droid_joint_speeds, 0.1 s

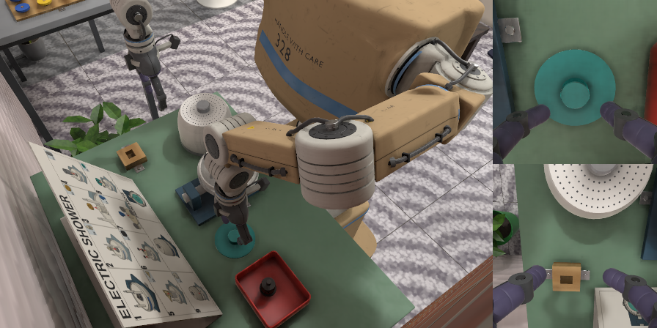R joints 128 25 -119 112 -67 25 85, 369 -208 187, 0 0 -100, 1 100 0, 50, tips 0 -34 146, 0 33 147. L joints 106 9 -120 101 -60 9 90, 370 132 54, 0 0 -100, 1 100 0, 44, tips 0 31 146, 0 -30 146. Torso joints 462. Base. Camera 565 477 831, -33 -49 -80, -83 56 0

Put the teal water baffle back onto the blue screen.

[0.00, 0.00, 0.00, 0.00, 0.00, 0.00, 0.00, 0.60, 0.000, 0.000, 0.000, 0.000, 0.000, 0.000, -0.20, -0.05, -0.07, -0.08, 0.07, -0.18, -0.02, 0.65, 0.000, 0.000, 0.000, 0.000, 0.000, 0.000, 0.000, 0.000, 0.000, 0.00]
